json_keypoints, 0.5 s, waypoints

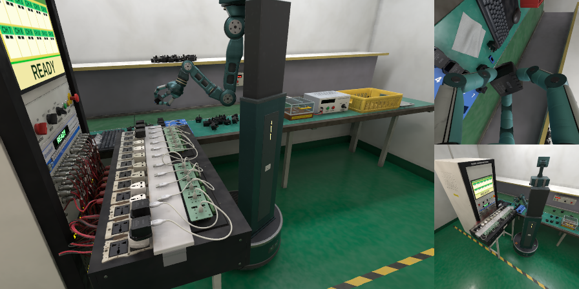R 376 290 247, 75 44 -50, 61 -17 77, 36, tips 0 -26 152, 21 12 151, -25 14 152. Base. Camera -794 922 540, 68 -61 -41, -68 -74 -2
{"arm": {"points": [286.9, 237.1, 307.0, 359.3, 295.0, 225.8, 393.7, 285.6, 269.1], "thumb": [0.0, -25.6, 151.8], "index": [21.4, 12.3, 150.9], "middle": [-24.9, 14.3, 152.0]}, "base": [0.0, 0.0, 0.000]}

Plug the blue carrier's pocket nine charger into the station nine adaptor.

{"arm": {"points": [242.8, 307.5, 304.0, 292.5, 394.4, 234.7, 294.6, 412.8, 271.7], "thumb": [0.0, 2.7, 137.3], "index": [-8.9, -4.0, 131.5], "middle": [10.2, -8.7, 127.5]}}
